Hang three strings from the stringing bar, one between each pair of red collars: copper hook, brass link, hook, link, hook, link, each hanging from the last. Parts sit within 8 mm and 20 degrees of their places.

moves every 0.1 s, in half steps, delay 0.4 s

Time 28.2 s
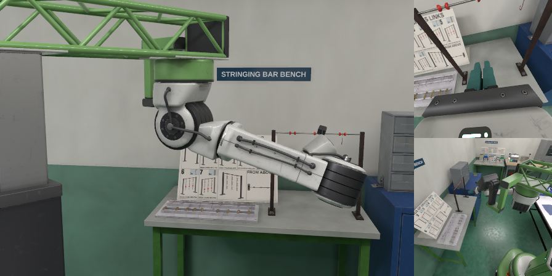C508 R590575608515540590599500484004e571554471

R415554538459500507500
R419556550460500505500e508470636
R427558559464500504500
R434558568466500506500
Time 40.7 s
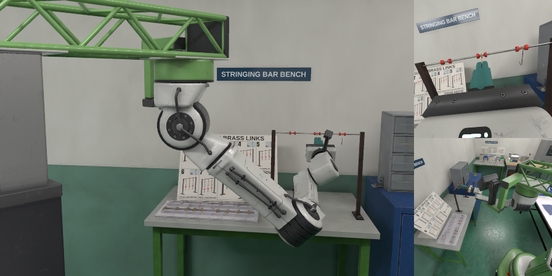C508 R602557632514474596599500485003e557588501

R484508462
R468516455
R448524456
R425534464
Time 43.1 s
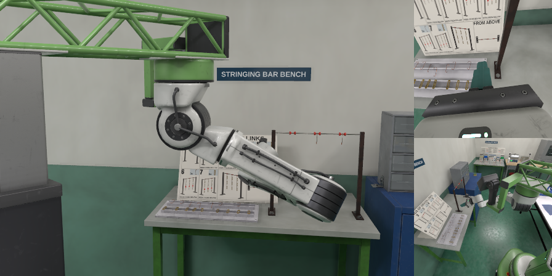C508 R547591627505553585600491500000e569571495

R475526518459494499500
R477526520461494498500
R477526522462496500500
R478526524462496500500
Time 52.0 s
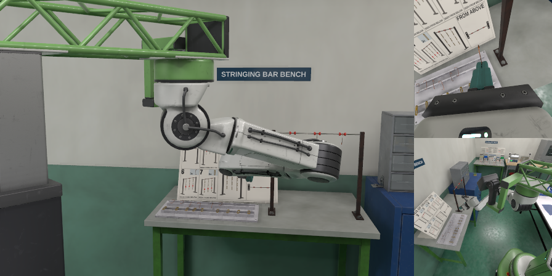C508 R541591628528561574592503462000e574554518

R529462491533482489500
R533460490531482491500
R545452489527484493500
R555444489521486494500
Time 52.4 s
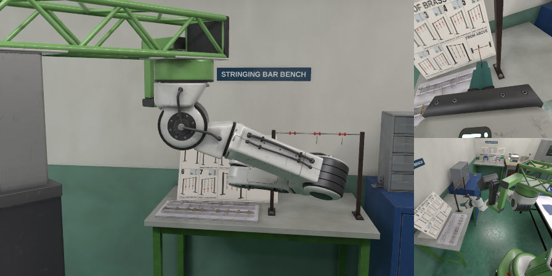C508 R545584625526539588596501471000e574561504

R569436491513492496500
R581436497
R584446506
R582462517
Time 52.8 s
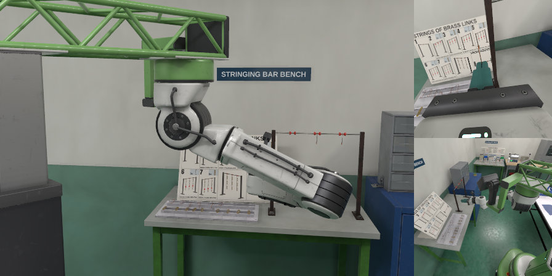C508 R553574623517518597599500483000e570567489

R568478531
R549490540
R529498540
R513500532
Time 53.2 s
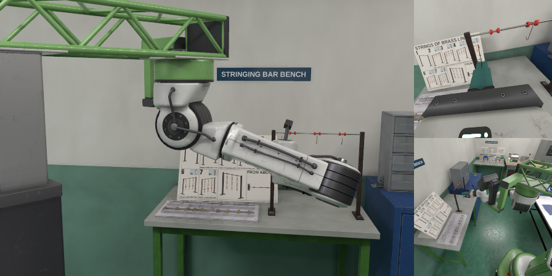C508 R570563623515514598599499485000e573559483

R503500518
R501500506
hold
hold
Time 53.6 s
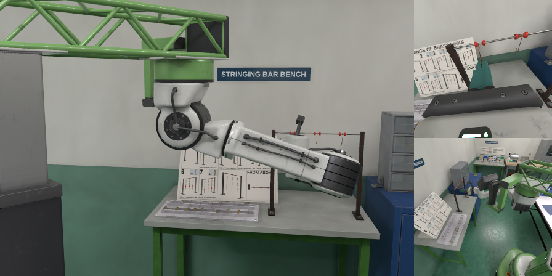C508 R579561631514514598599500485000e575555489

hold
R499494506498500502500
R500490512
R500490514
R502494514
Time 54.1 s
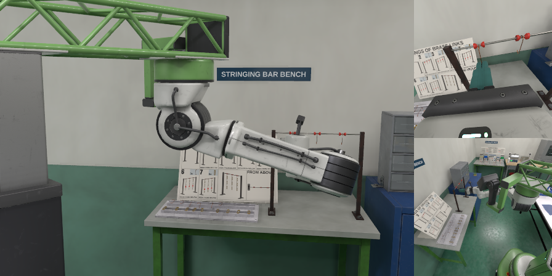C508 R580561633515514598599500485000e575555491

R502496514
R502498512
R502500510502500500500
R502502510506500499500
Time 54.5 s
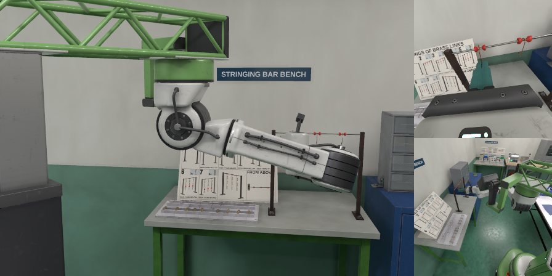C508 R580560635515515598599501485000e576553493

R500506510512500498500
R499508508514500498500
R501510506516500497500
R501510504514500498500
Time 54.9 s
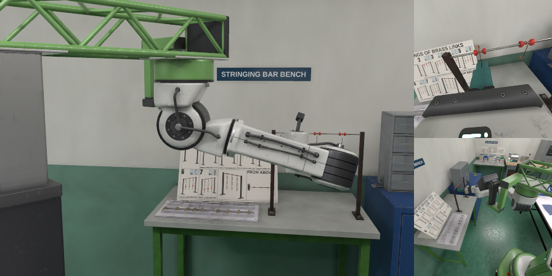C508 R580559637515515598599500485000e576553496

R500510502508500499500
R500502500504500499500
hold
hold
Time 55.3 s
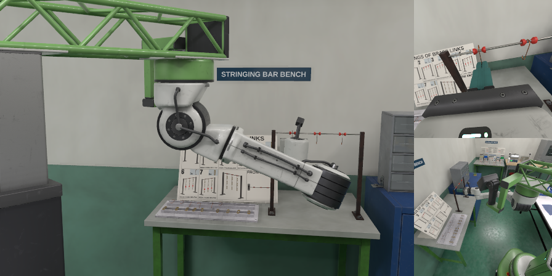C508 R580561639515505599599500485000e571567498

hold
hold
R500500500500500500510
hold
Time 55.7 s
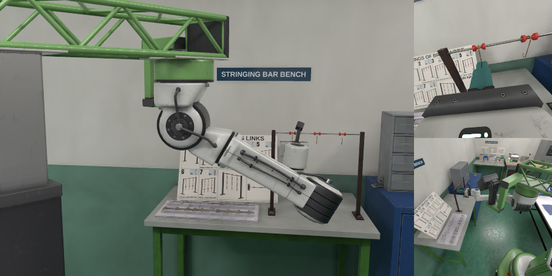C508 R580562639515501599599500485000e568573499

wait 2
R499498496
R497498482
R492498467
R484498452
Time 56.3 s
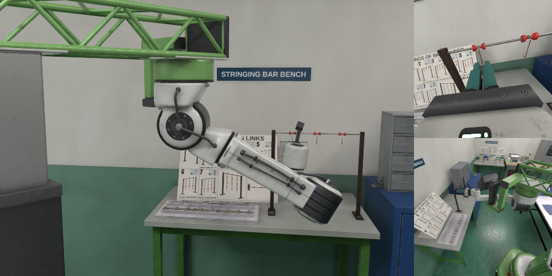C508 R580562639515501599599500485011e568573499

R474498439
R458502430
R440510431500500500508
R426528445498500500500
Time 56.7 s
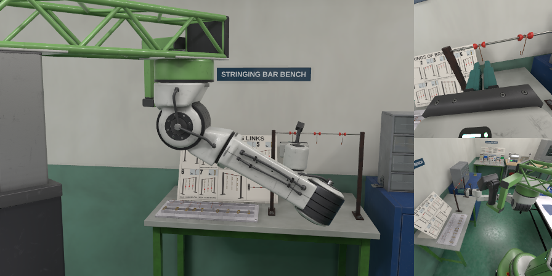C508 R579562635515501599599500485011e568573495

R421542466492502501500e481520473
R437542484482508503500
R455538495472514505500
R467534499467516508500
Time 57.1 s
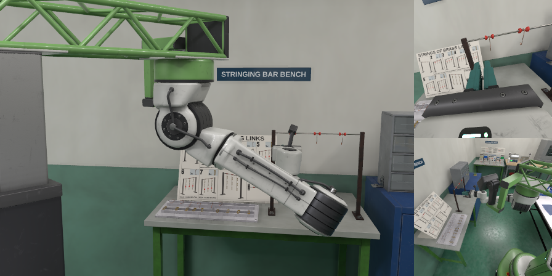C508 R569563621515501599599500485011e565574482

R472532501465516508500
R476530500463516508500
R478528502463516510500
R480526501463514512500
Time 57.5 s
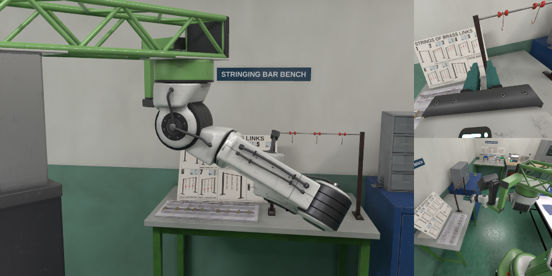C508 R557572618522516596598500478019e567571480

R482526501465514512500
R482526503465512512500
R482526503464510514500
R484526503464506514500
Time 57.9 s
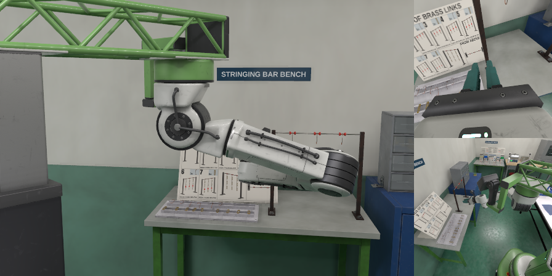C508 R552578618530542586594500467019e575555492

R484526501464504516500
R486526502464504516500
R488528502464502516500
R488528502464498516500
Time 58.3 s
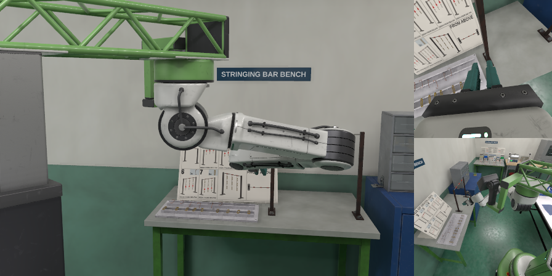C508 R549584618531565570592500460019e579543506

R488528502464496516500
R488528502464494514500
R488528502464492514500
R488528502464490514500
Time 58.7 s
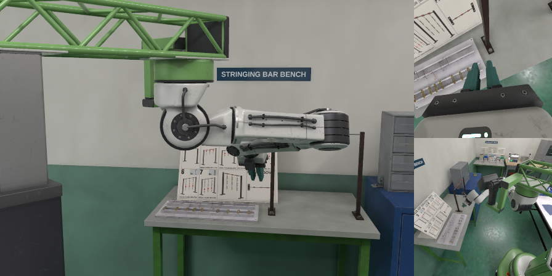C508 R546590619524583550591499458019e578533517

R490528502466488514500
R490530502466486514500
R490530502465484512500
R490532502465484510500
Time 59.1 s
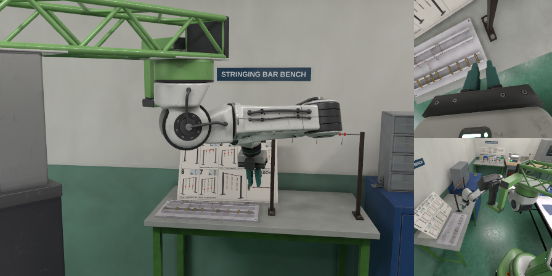C508 R544596619512595527593499463019e576526527

R490534502467484508500
R490538504469484507500
R492538503470484505500
R492536503474488504500
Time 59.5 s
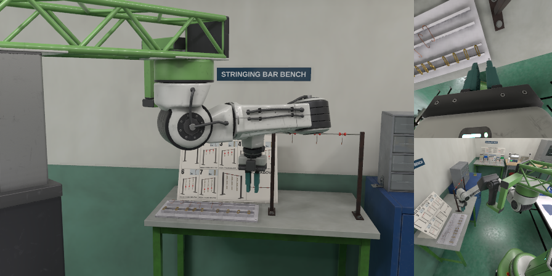C508 R542603620501600503596500474019e572526538

R493536505480490503500
R497534507
R497532505
R498518502500500498500
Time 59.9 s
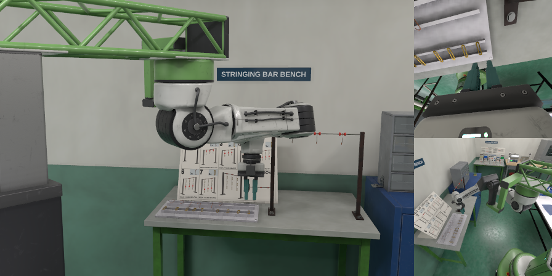C508 R540611621497598481599500485019e565530550

hold
hold
hold
hold
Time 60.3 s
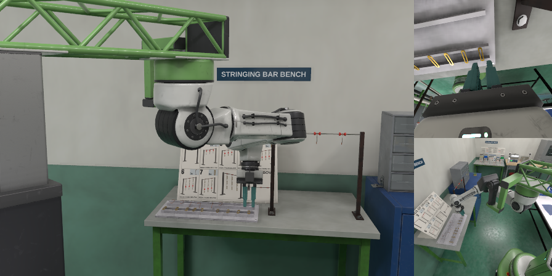C508 R539618622496596474599500488019e560536557

R500506502
R501514504
R500518502
R500514502e496502503
R500512502
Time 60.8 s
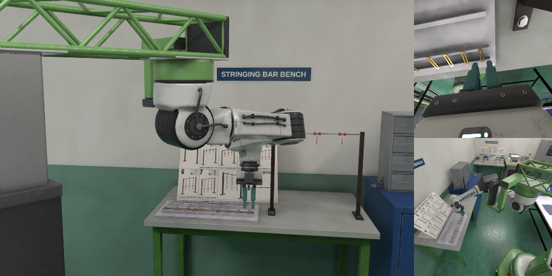C508 R539618622497596474599500488019e560536557

R500510500
R500508498
R500506500
hold
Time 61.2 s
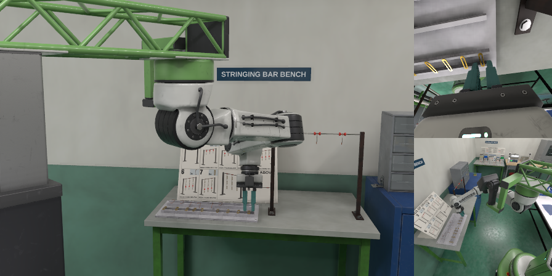C508 R539621623497596474599500488019e559538558

hold
hold
R500500500502500500482
hold
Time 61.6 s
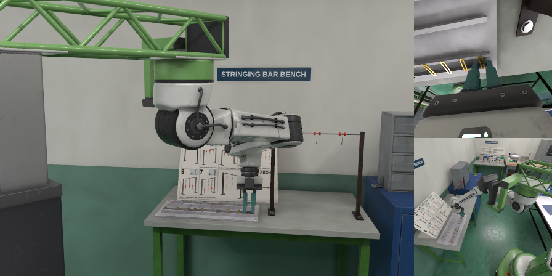C508 R539623623497596474599500488019e558539558

hold
hold
hold
hold
R500490498
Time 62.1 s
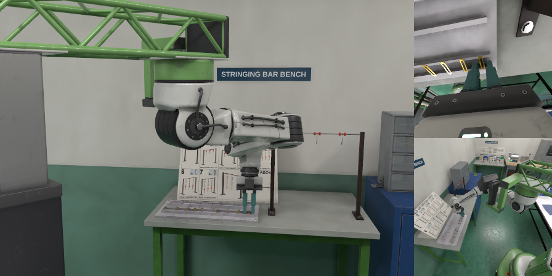C508 R539623623497597475599500488019e559539558

R501478496
R506464489502500500500
R513454478504500501500
R523450466514500500500e547460440
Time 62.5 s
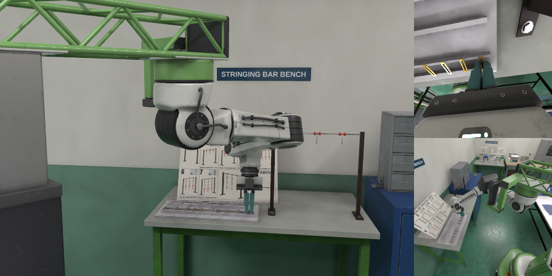C508 R539623623497597475599500488008e559539558

R529452457524500498500
R533456454532500495500
R533460456536500496500
R536468458538500496500
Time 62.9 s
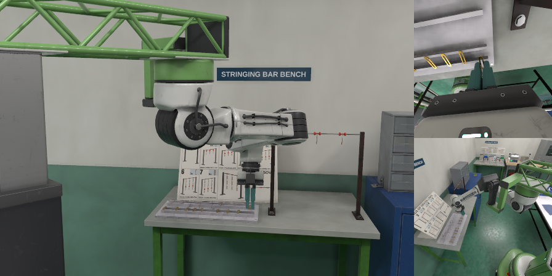C508 R540617620497597476599500488008e562535554

R537470464540502495500
R537472467540502495500
R536474472540500495500
R538476475540500495500e510522387
